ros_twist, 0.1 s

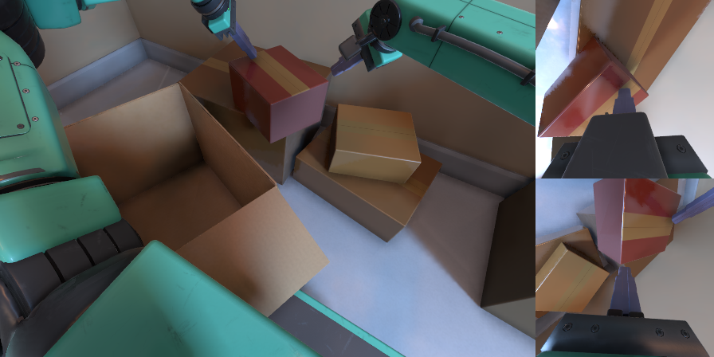R 595 164 424, 38 52 -77, 36 68 64, 0. L 597 382 399, 53 -18 -83, 78 49 39, 0. Head 32 54. Camera 114 39 700, 49 30 -82, 52 -85 0

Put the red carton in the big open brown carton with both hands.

right_twist: {linear: {x: 0.000, y: 0.000, z: 0.000}, angular: {x: 0.00, y: 0.00, z: 0.00}}
right_gripper: {position: 0.000}
left_twist: {linear: {x: -0.010, y: 0.044, z: 0.003}, angular: {x: -0.48, y: 0.10, z: 0.42}}
left_gripper: {position: 0.000}
head: {pan: 0.00, tilt: 0.00}
